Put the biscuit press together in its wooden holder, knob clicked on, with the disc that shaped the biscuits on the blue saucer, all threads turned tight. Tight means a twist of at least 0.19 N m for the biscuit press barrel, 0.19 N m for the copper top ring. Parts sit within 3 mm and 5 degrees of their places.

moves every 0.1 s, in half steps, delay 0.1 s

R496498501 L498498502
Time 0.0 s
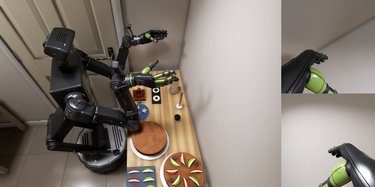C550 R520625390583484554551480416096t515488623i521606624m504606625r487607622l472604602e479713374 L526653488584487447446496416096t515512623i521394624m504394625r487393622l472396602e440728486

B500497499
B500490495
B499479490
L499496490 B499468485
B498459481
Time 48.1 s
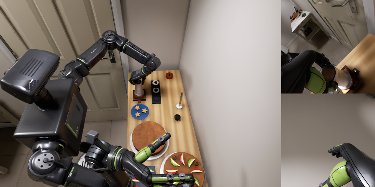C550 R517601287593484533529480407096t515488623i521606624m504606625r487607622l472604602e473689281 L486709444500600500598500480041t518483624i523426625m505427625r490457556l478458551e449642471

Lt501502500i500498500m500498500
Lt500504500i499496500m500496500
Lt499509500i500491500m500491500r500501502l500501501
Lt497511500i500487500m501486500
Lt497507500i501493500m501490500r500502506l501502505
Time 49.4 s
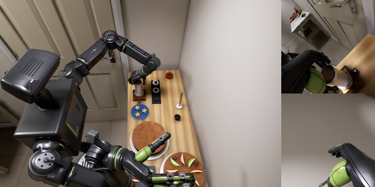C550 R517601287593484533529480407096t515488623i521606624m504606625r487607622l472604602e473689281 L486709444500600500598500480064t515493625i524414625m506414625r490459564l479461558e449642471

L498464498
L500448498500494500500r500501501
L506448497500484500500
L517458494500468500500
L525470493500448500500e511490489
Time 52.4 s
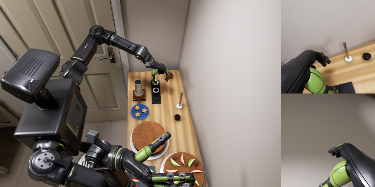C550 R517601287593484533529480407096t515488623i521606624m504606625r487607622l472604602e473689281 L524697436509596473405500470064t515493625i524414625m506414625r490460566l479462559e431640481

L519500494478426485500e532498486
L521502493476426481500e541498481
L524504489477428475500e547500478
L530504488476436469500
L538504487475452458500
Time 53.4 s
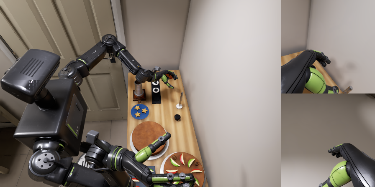C550 R517602287593484533529480407096t515488623i521606624m504606625r487607622l472604602e473689281 L545699432576557469462500407064t515493625i524414625m506414625r490460566l479462559e447654473

L511494495
hold
hold
hold
hold
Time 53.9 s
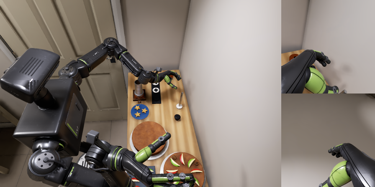C550 R517601287593484533529480407096t515488623i521606624m504606625r487607622l472604602e472689281 L548699432578555468462500407064t515493625i524414625m506414625r490460566l479462559e447655473

hold
hold
L496496499
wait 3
L498504484t500490500i500510500m500511500e509514493
L498510467t500489500i500512500m500512500e516526488
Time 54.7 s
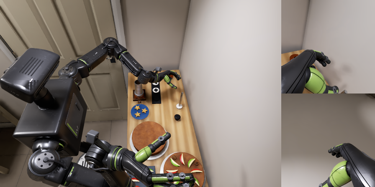C550 R517601287593484533529480407096t515488623i521606624m504606625r487607622l472604602e472689281 L547699432578555469463500407063t515492625i524414625m506414625r490460566l479462559e447656473

L496516453t500489500i500512500m500512500e523534481
L499516449500500498500t500490500i500505500e528538473
L504520454t500497500i500505500m500505500e528538471
L513520465t500497500i500504500m500504500e524538473
L519518476t500498499i500502499m500502499e519534476
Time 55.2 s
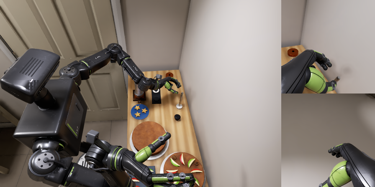C550 R517602287593484533529480407096t515488623i521606624m504606625r487607622l472604602e473689281 L548704420578554469462500407035t515479625i524428626m506428625r490460566l479462559e453666467

L522516485t501484497i499507499m500507498r500499498l500499499e515534478
L517510490t500494499i500503499m500503499r499500500l500499500e511530481
L511508493500498500500t501486496i499508498m500507498r500499498l500499498e508518487
L504504497t499507502i501497501m500497502r500500501l501500501e505508493
Lm500496501e502504496
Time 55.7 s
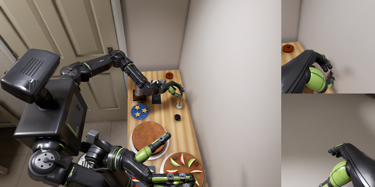C550 R517601287593484533529480407096t515488623i521606624m504606625r487607622l472604602e473689281 L553708417578554469463500407015t516466622i523436624m506435623r490459565l478460558e456672463

hold
L498496500t500504500l500500501
Lt500493500i500505500m500504501
Lt500493500i500506500
L500498500i500506500m500505500e498512498
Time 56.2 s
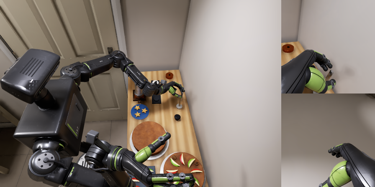C550 R517601287593484533529480407096t515488623i521606624m504606625r487607622l472604602e473689281 L553708417578554469463500407024t515472625i524433626m506432626r490460566l479461560e456672463

Lt500495500i500506500m500506500
Lt500495500i500506500m500506500
Lt500495500i500506500m500505500
Lt500495500i500506500m500506500
Lt500498500i500507500m500506500
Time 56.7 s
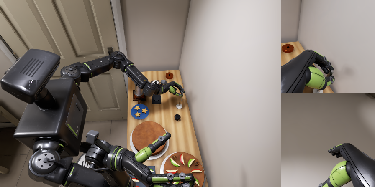C550 R517601287593484533529480407096t515488623i521606624m504606625r487607622l472604602e473689281 L554708417578554469463500407009t515465625i524441626m506440626r490460566l479461560e456674463

L496494499t500499499i499501499m500503499
L494472501t501491497i499504498m500502498r500500499l500500499
L487446504500502500500t502483494i498506497m500504497r500500497l500500497
L464428513500506500500t502479492i498509496m500507496l501500497
L441420523502512500500t502481493i498509497m500508496r500500497
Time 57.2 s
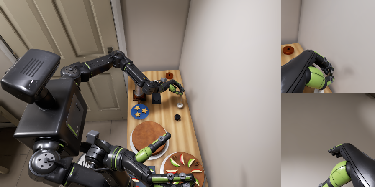C550 R517602287593484533529480407096t515488623i521606624m504606625r487607622l472604602e473689281 L552701418578554468462500408006t515464624i524443626m506442626r490460564l479461558e453670466

L423422530502518502500r500500497l501499498
L417430534502522502500l501500498
L412438537502524502500t502483494r500500497l500500498
L411442537504526502500r500500497l500500498
L409444536504526502500
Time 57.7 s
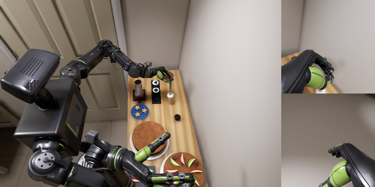C550 R517601287593484533529479407096t515488623i521606624m504606625r487607622l472604602e473689281 L528681428568557454444501417005t515463624i524444626m507442625r490460560l479460554e428659483

L409446536502524502500r500499497l500499498
L407450536502524502500
L407454536504524502500
L407460536504524502500t503482494r499499499l500499499
L409464535502522500500e374484480
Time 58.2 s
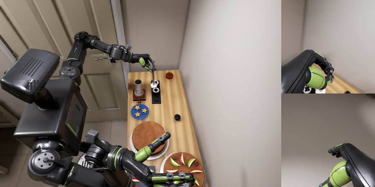C550 R517601287593484533529479407096t515488623i521606624m504606625r487607622l472604602e473690281 L505669437557559443429502430005t515463624i524444626m507442625r490459557l479459552e391649487

L419468530502516500500e392488474
L432476523502510500500r500499499l500499499
L449486518500506500500
L464492511
L479494505
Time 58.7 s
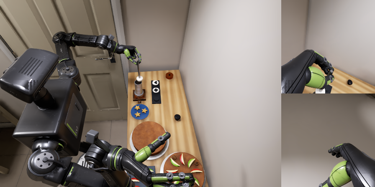C550 R516601287593484533529480407096t515488623i521606624m504606625r487607622l472604602e472690281 L486663444551560438422503438005t515463624i524444626m507442625r490458556l478458551e369647480

L492496501
hold
hold
L498498498
L498500498
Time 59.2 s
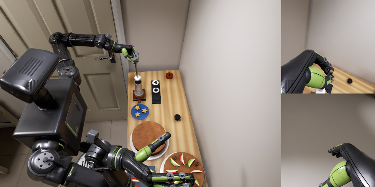C550 R517601287593484533529480407096t515488623i521606624m504606625r487607622l472604602e472690281 L485662445551560438422502438005t515463624i524444626m507442625r490458556l478458551e368647480

L501510496502502502500
L505520495501502504500
L507524493499500504500
L505522493499498504500
L501512494
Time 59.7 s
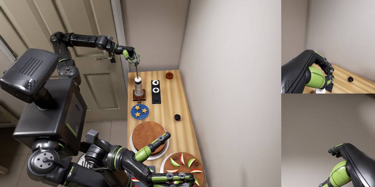C550 R517601287593484533529480407096t515488623i521606624m504606625r487607622l472604602e472690281 L486667444549561438421500439005t515463624i524444626m507442625r490458556l478458551e370646481

hold
hold
hold
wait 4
L498500498
L498504498
